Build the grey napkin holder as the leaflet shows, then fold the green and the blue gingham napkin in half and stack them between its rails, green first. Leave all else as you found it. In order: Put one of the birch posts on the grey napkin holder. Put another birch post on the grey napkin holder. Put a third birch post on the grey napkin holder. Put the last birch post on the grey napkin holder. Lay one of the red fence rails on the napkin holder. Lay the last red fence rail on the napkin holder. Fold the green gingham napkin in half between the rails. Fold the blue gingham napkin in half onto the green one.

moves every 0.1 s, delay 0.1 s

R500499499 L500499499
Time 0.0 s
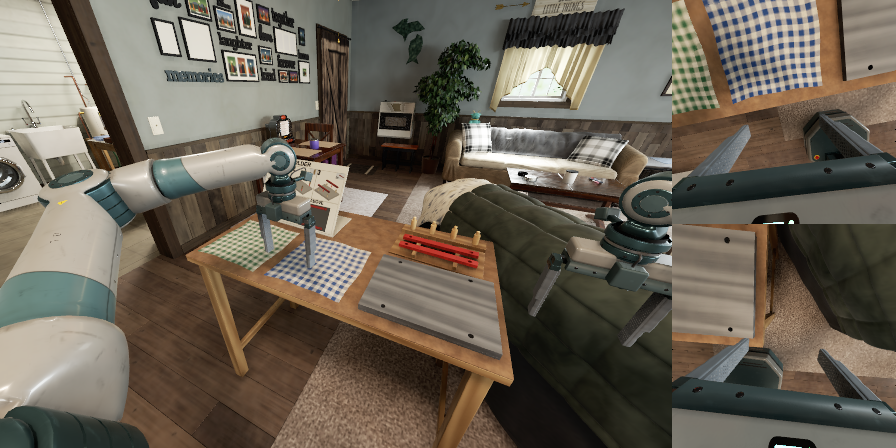C529 R621598332500600500587500451128e652541253 L473596385500600500587500451128e396540350 E529529

R500497499 L500496499
R500490499e499492502 L500489499e502491502
R500480498e499482501 L500479499e502481502
R500471498e499474501 L501471498e503473502
R500468498e499473502 L500468498e503472502
R500469498e499473502 L500469498e503472502
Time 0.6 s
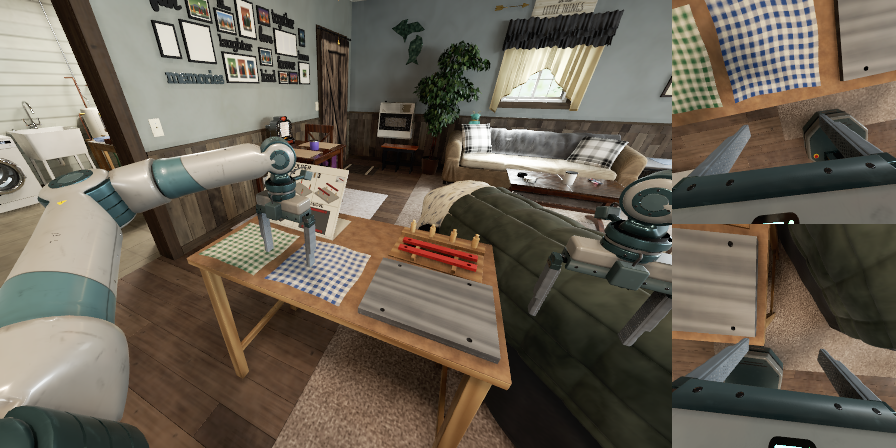C529 R621598332500600500587500451128e652540253 L473596385500600500587500451128e396540350 E529529

R501474499e499475502 L500473499e502473502
R500483499e500481502 L500483499e502480501
hold
R500498499
hold
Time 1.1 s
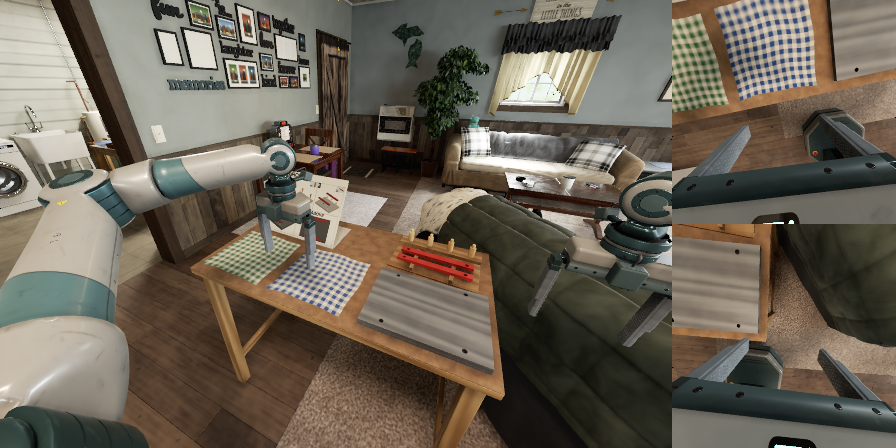C529 R621598332500600500587500451128e652541253 L473596385500600500587500451128e396540350 E529529

hold
hold
R501498496500501500500 L501498499500501500460
R505496488500504500500 L506501503500504500460
R511494478500509500500 L513503509500508500460
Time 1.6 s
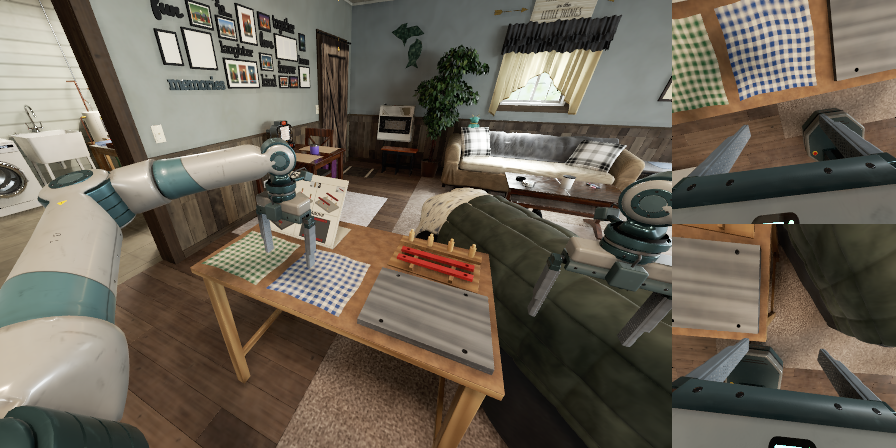C529 R621598332500600500587500451128e652541253 L473596385500600500587500451127e396540350 E529529

R517491465501515500500 L522506515501513500463
R522489456500520500500 L528508519501517500500
R525487450500522500500 L531510521501520500500
R525487448500523501500 L531510523500521500500
R525487448500523501500 L532510524501521500500
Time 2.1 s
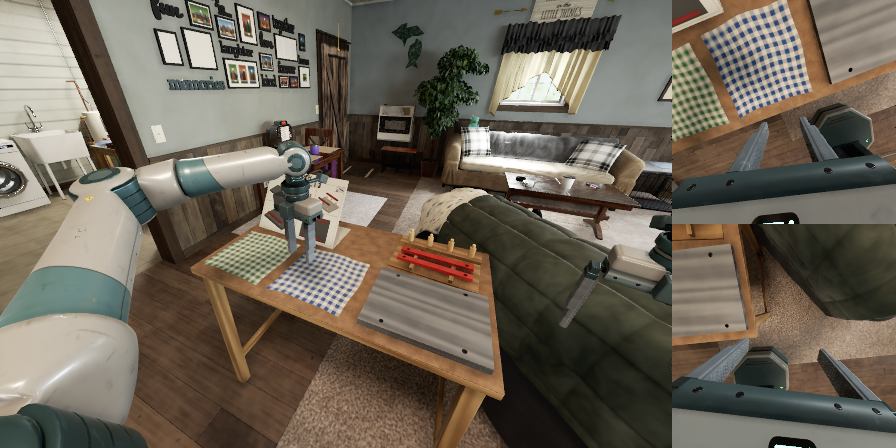C529 R628595318501600500575500433128e658540239 L482599392500600500576500435058e405541355 E529529

R525487448500523501500 L532510524501521500500e538500516
R525486449499523500500 L532510524501521500500
R525486449499522500500e507496452 L531510524501521500500
R524487448499522500500 L531510524501521500500
R524487448499522500500 L531511524501521499500
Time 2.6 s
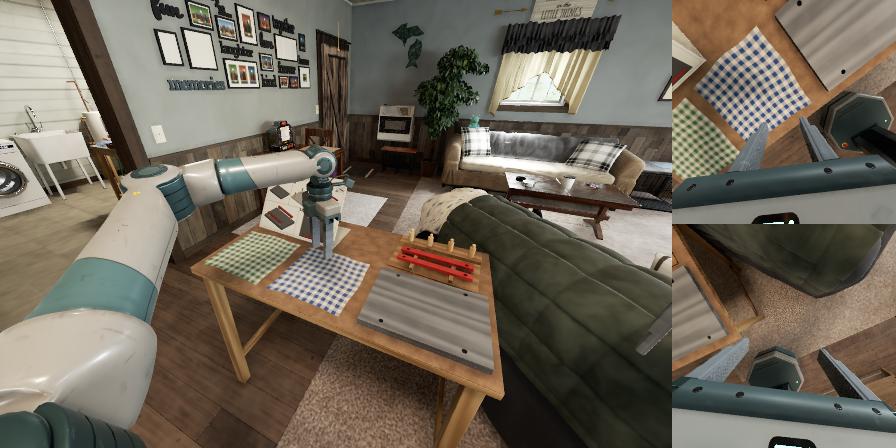C529 R639590296500600501548501412128e664539216 L495604402499600499552500415058e420541362 E529529

R524487449500523500500 L531511523501520499500
R523487452500522500500 L529510522501519499500
R519489459500518500500 L524508519501516500500
R514492468499514500500 L518505514501513500500
R508495481499508500500 L510503508
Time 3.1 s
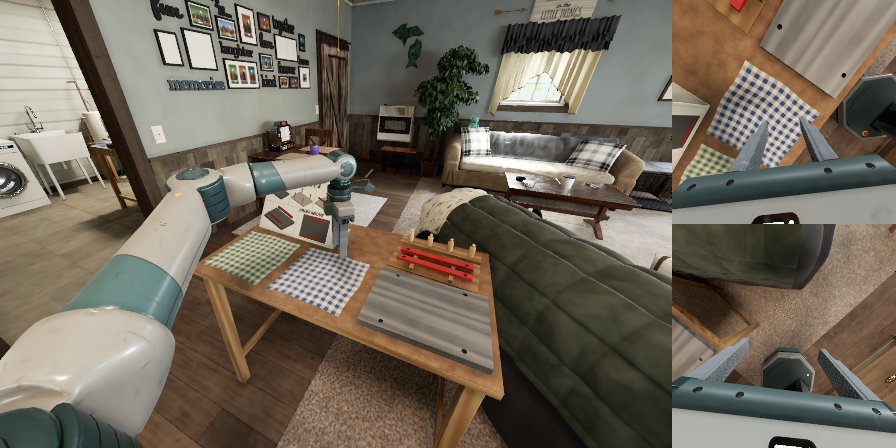C529 R649585276500600501517501402128e664541194 L508609412500600499525499403058e436544367 E529529

hold
hold
hold
hold
hold
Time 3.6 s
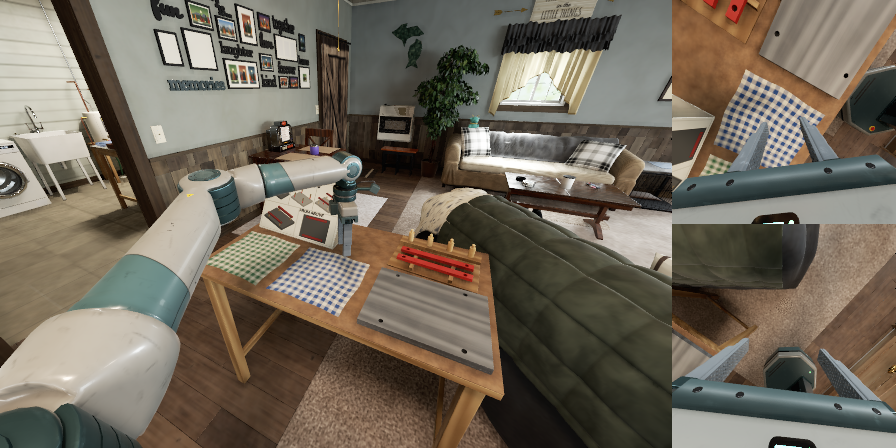C529 R651584271500600500510500401128e664541190 L511610415500600500519500402058e440545367 E529529

hold
R499498499 L499498499
R498498499 L498497499
hold
R498498499
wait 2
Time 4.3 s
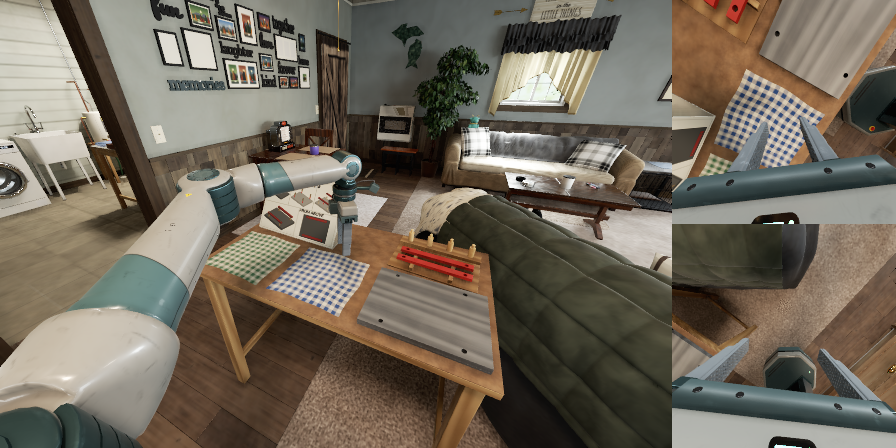C529 R651583271500600500510500401128e664541190 L511609414500600500519500402058e439545367 E529529

hold
B501502499
B503507494
L499500499 B507515488
B511524481
B515532475
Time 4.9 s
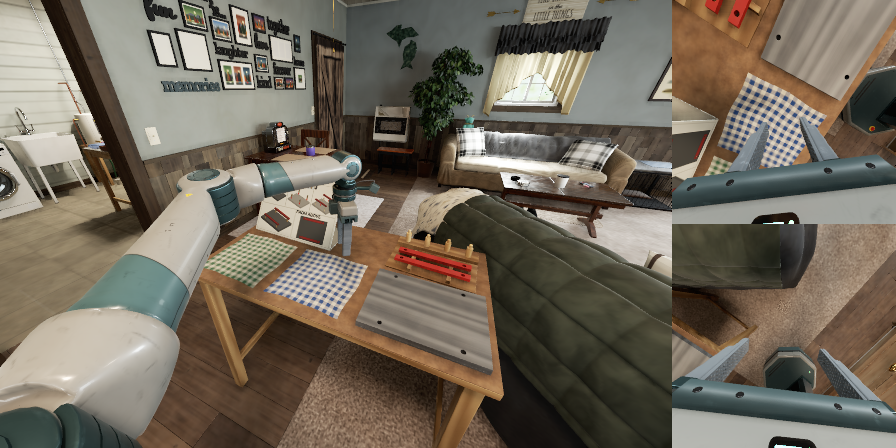C529 R651584271500600500510500401128e664541191 L511609415500600500519501402058e439545367 E529529

B518539469
B522545464
B525551459
B528556454
B530560451
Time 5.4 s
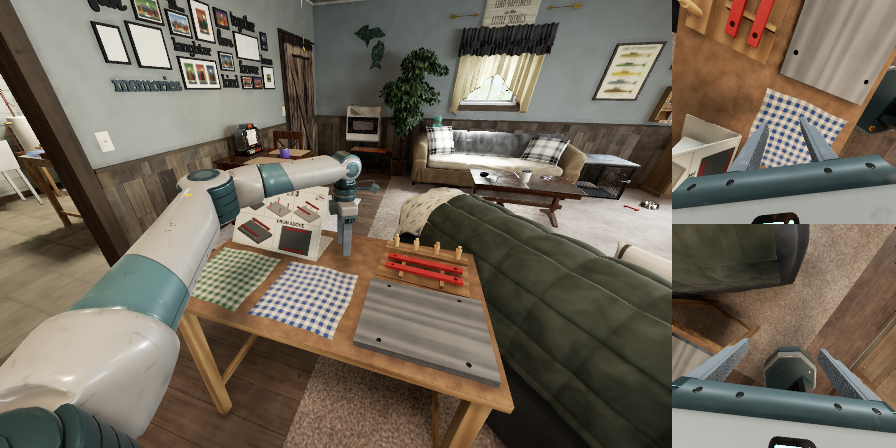C529 R651583271500600500510500401128e666541191 L511610415500600500519500402058e439545364 E529529

B532563449
B533565447
B533566445
B533567445
B533566447
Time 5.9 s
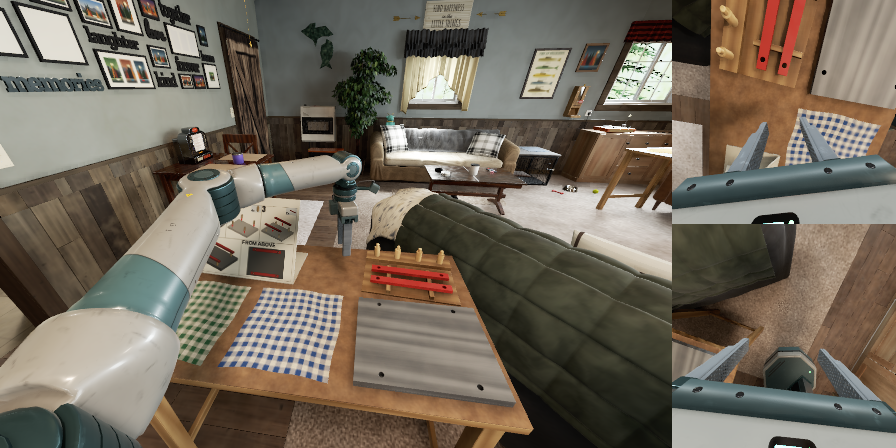C529 R651583271500600500510500401128e667541191 L511610414500600500519500402058e439545363 E529529

B532564448
B531561450
B529557453
B526552458
B522547462
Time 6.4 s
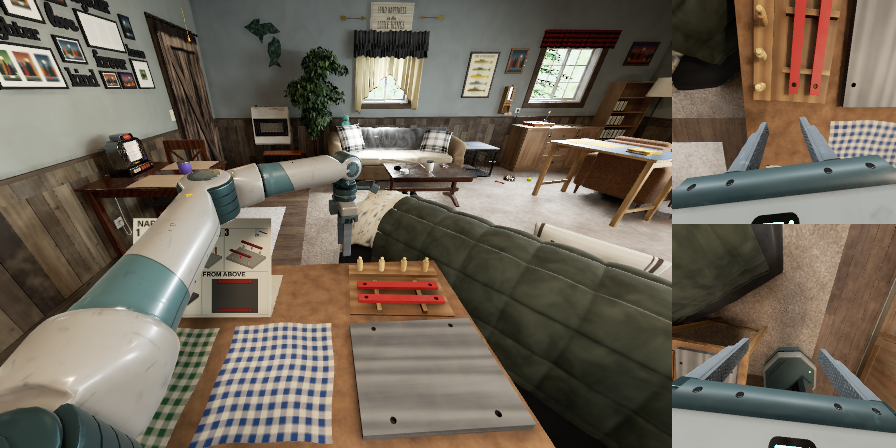C529 R651583271500600500510500401128e666541190 L511610414500600500519500402058e440545363 E529529

B519541467
B516533473
B512525480
B508517486
B504509492
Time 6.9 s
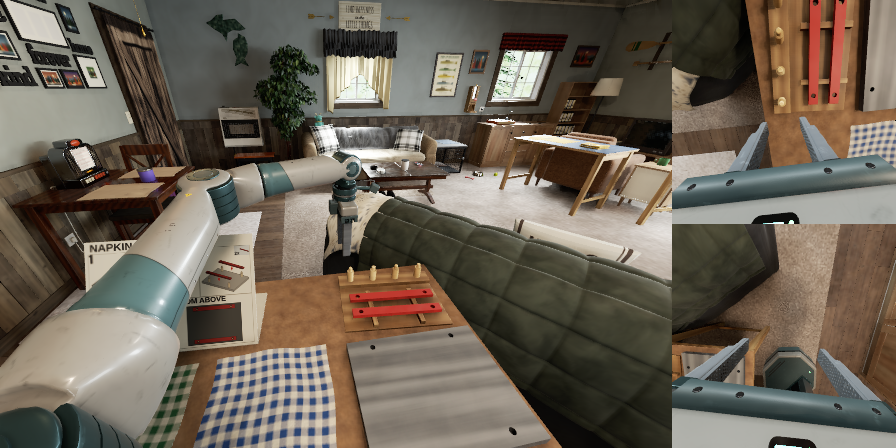C529 R651583271500600500510500401128e665541190 L511610414500600500519500402058e440545365 E529529

hold
hold
hold
hold
hold
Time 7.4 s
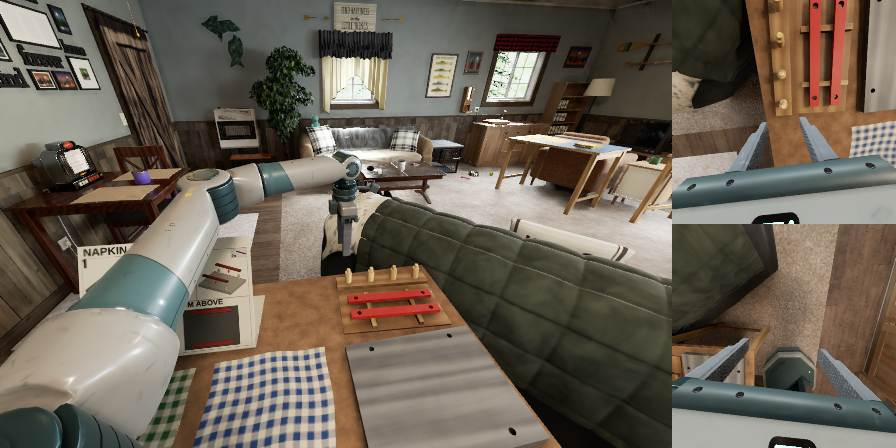C529 R651583271500600500510500401128e664541191 L511609414500600500519500402058e439545367 E529529

hold
R499499499
hold
hold
hold
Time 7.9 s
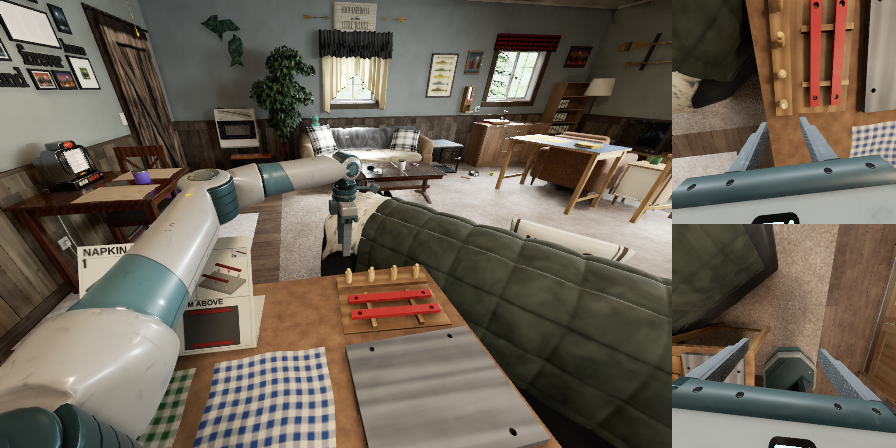C529 R651583271500600500510500401128e664541190 L511610414500600500519500402058e439545367 E529529

hold
E490510
E466532
E438559
E422574
E430568
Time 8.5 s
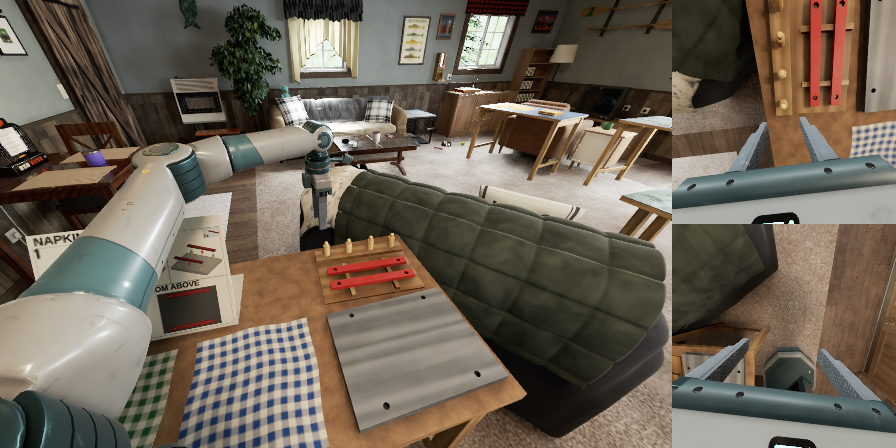C537 R644581293500600500525500403128e668539215 L484607415500600500533500406058e420542358 E521537

hold
hold
hold
hold
hold
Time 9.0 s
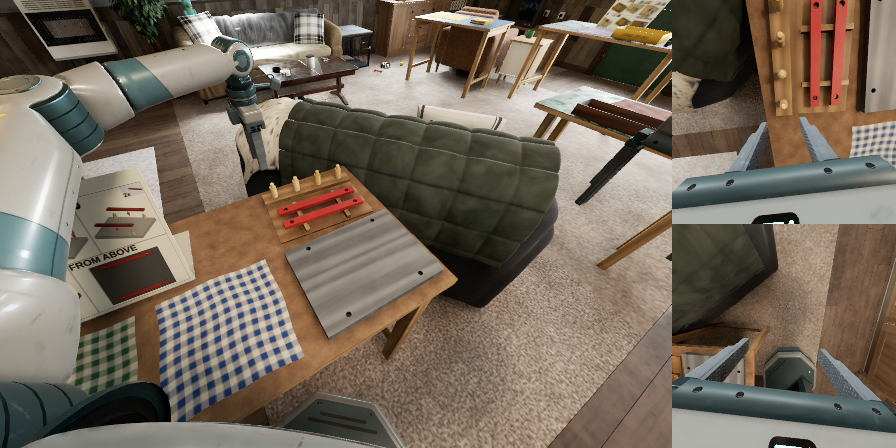C548 R628577322500600500543500410128e667535251 L448603410500600500551500414058e397538341 E509548

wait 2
L502508500
L505518501
L508530502500501500500
L509535502
L508534502
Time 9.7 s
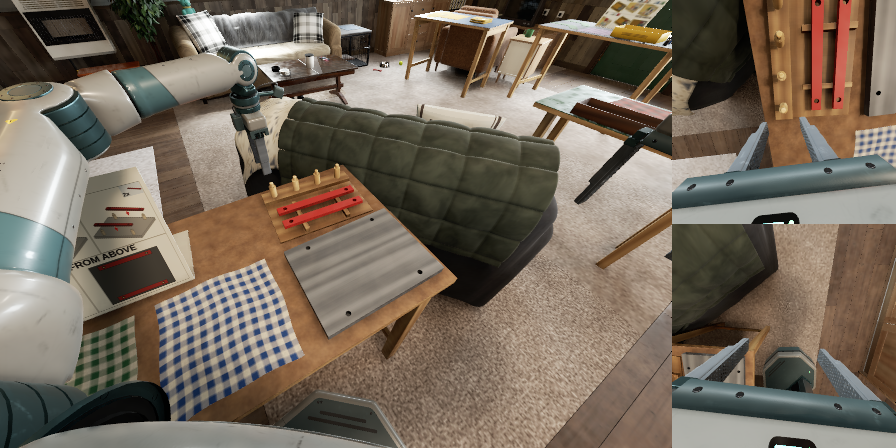C548 R628577322500600500543500410128e667535251 L450610411500600500551500414058e398541342 E509548

L507526501500501500500
L504515501
hold
hold
hold
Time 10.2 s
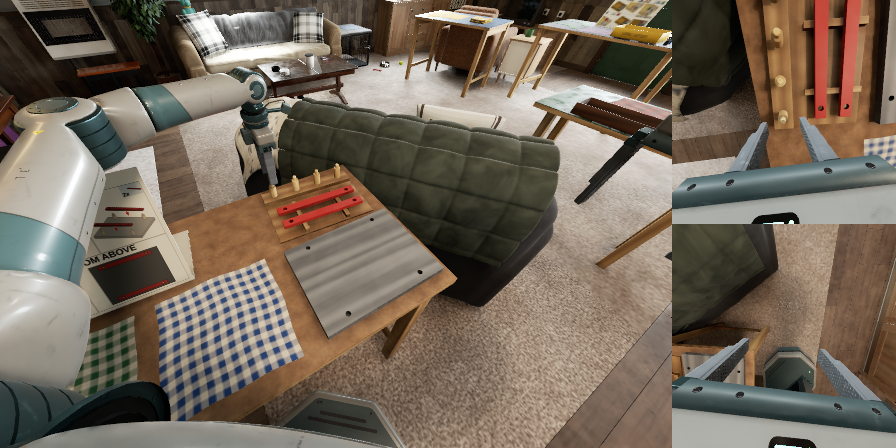C548 R628577322500600500543500410128e667535251 L452619411500600500550500413058e400546344 E509548

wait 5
L499511499
L499523499e503510502
L499536500e504515501
L500538501
L500536500
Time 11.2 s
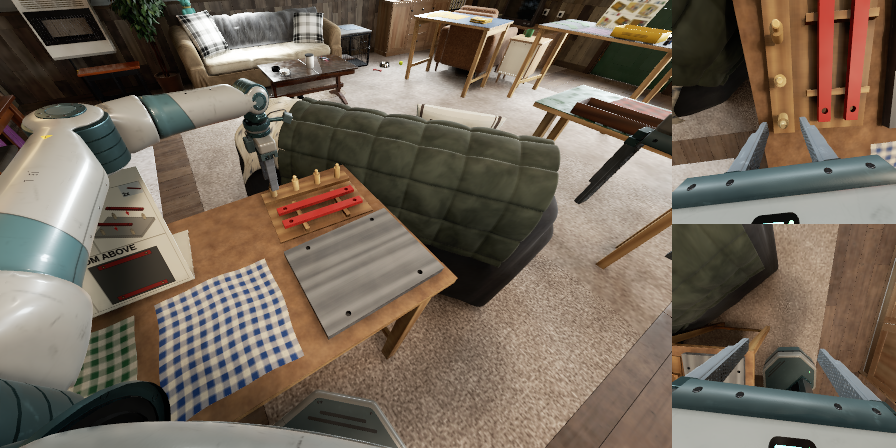C548 R628577322500600500543500410128e667535251 L452626412500600500550500413058e401549344 E509548

L500529499
L499517499
L499508499
hold
hold
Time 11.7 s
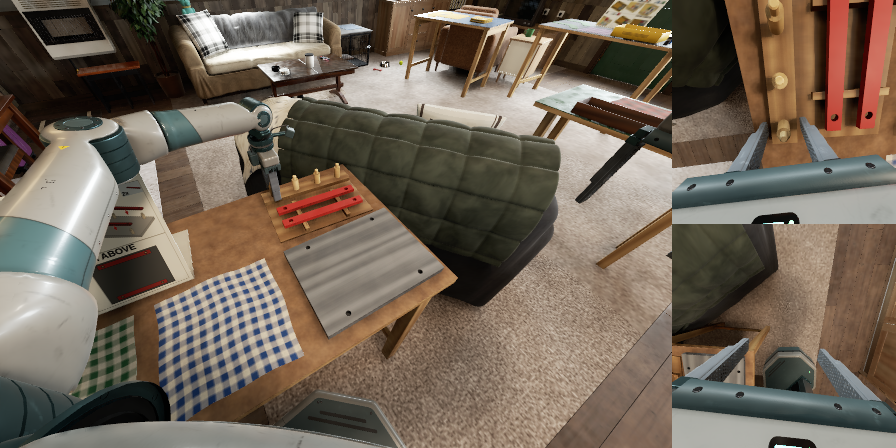C548 R628576322500600500543500410128e667535251 L452636412500600500550500413058e402554344 E509548

hold
L499499499500500499460
L499499499500500499460
L499499499500500500462
hold
L500499499
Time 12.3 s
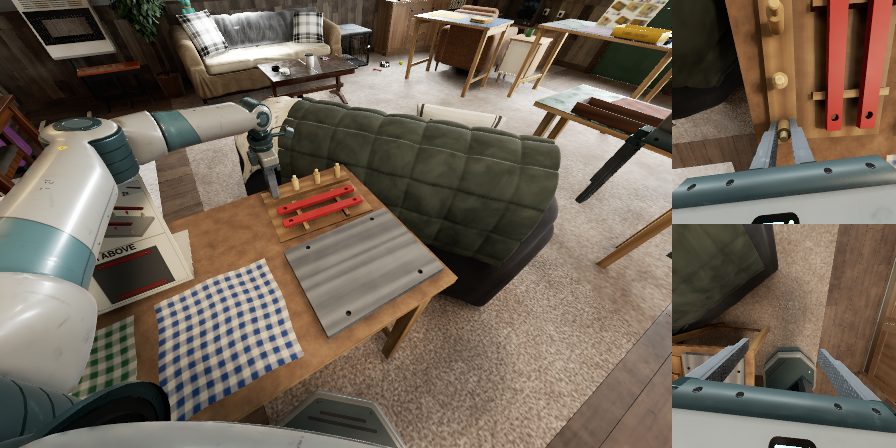C548 R628576322500600500543500410128e667535251 L452636412500600500550500413021e401554344 E509548

hold
hold
L499487499
L499473499
L500455499
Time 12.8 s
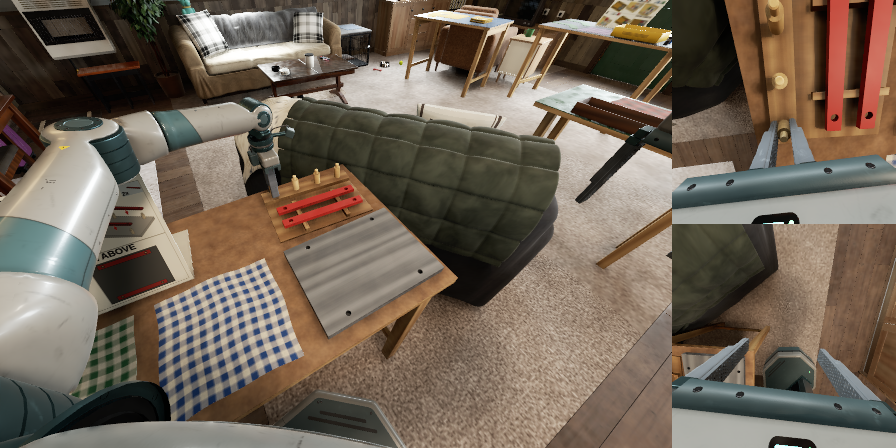C548 R628576322500600500543500410128e667535251 L452636412500600500550500413021e402554344 E509548

L501446496
L508446485e494473496
L515453470e490474494
L524469456e487481492
L530485446e490490494
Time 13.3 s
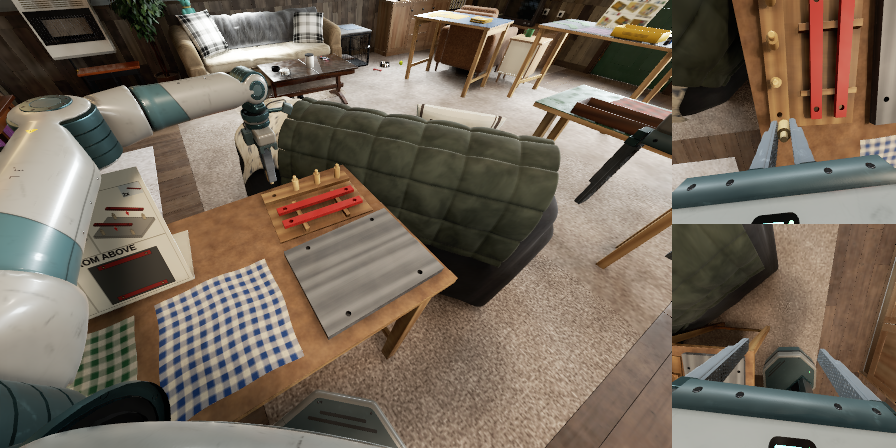C548 R628577322500600500543500410128e667535251 L454616408500600501550501413021e398545343 E509548

L533496441
L534499439
L534499439499500499500
L534500439
L534500439
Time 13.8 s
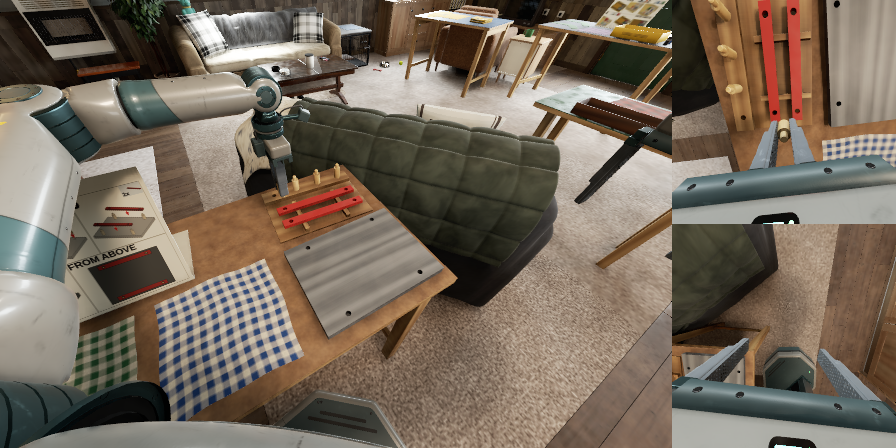C548 R628577322500600500543500410128e667535251 L468612384499600501550501413021e394541341 E509548

L535500439e514497507
L535500439
L535500439
L535500438
L535500438
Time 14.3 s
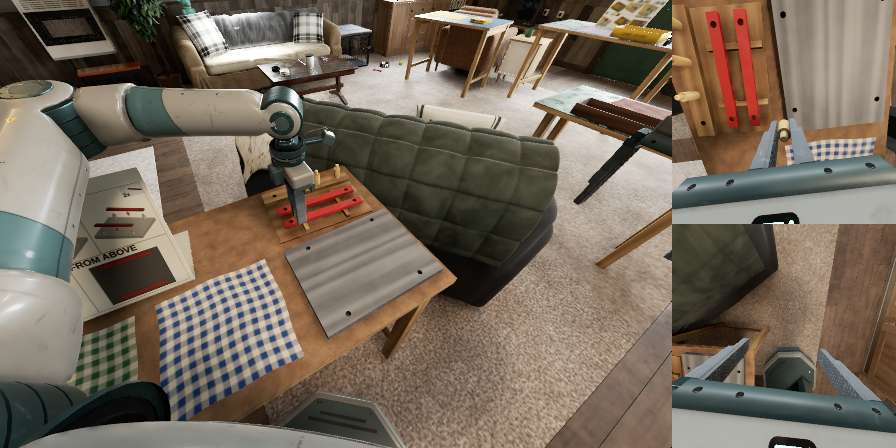C548 R628577322500600500543500410128e667535251 L483612359500600501550501413021e399540343 E509548

L535500439e536495514
L534500439e541494514
L534499439e547495514
L534499439
L534500440
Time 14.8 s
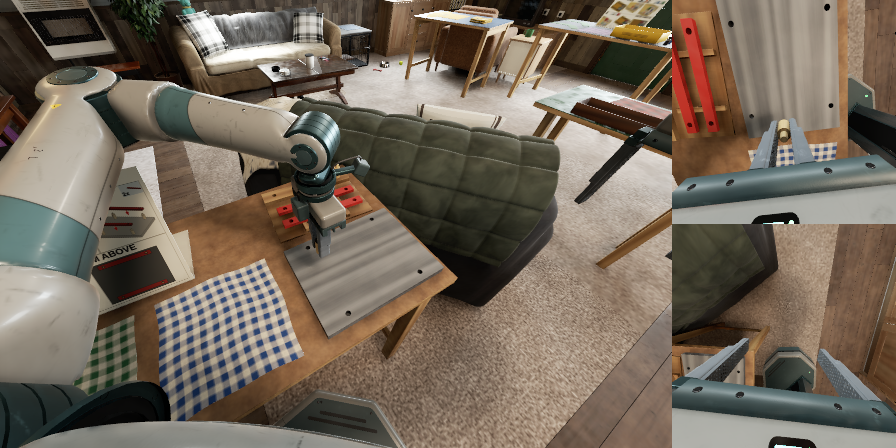C548 R628577322500600500543500410128e667535251 L497612333500600501550501413021e414537349 E509548

L532502442
L526507452
L519511464
L510510480
hold
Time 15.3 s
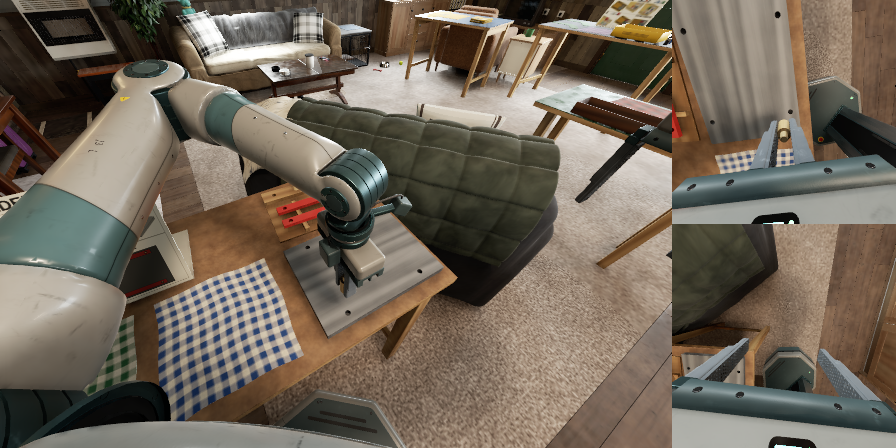C548 R628576322500600500543500410128e667535251 L510613311500600501550501413021e437537353 E509548

hold
hold
hold
hold
hold
hold
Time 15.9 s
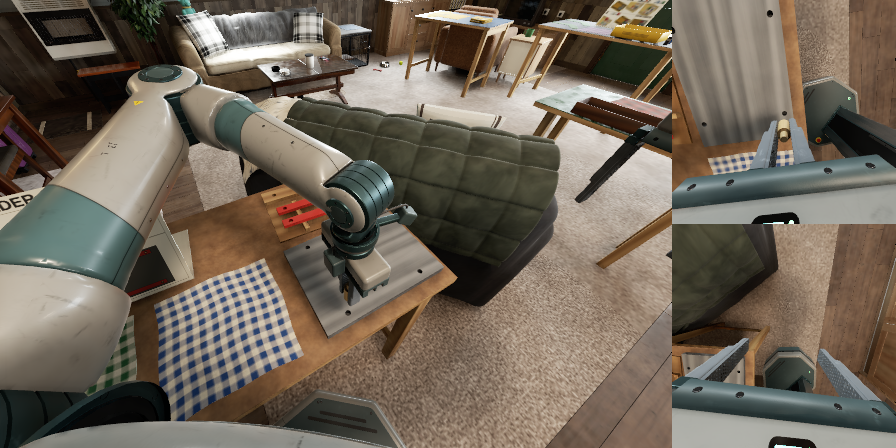C548 R628576322500600500543500410128e667535251 L511615309500600500550500413021e439539353 E509548

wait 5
L499500500
hold
hold
L499510498
L499521498
L499531497
L499534498
